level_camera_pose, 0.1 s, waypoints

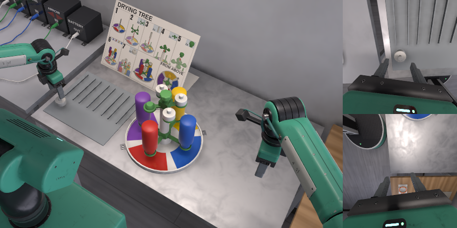R 276 810 488, 1 100 -1, 39 1 92, 60. L -423 1060 955, 2 100 0, 71 -1 -71, 62. Base. Camera 1141, 3 78 63, 100 -4 0
R569702372501600499539501592060 L394765489502600500571499429062 B500500500

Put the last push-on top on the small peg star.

R569702372500600498538502592060 L394773489 B499500500
